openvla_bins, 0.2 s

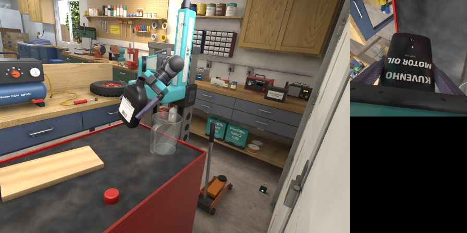R -189 -42 822, -72 69 -4, 65 65 -40, 113. Camera 1380, 10 -93 -36

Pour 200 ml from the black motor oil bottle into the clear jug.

127 127 119 141 104 135 206
